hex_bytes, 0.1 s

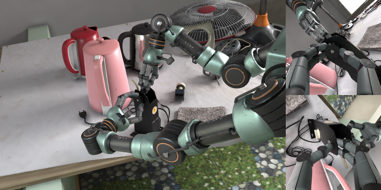R -57 798 1159, -30 87 -39, -47 -49 -74, 1, tips 0 -9 142, 12 10 145, -12 9 144. L -94 820 1099, 59 -2 81, 51 79 -35, 25, tips 0 21 144, 12 -21 146, -12 -22 146. Camera 1004, -5 58 81, 100 9 0

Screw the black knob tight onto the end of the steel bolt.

800800800800800800FFF8008008008008008008008008008008008007F77F6A90EA8800800800800800800800800800
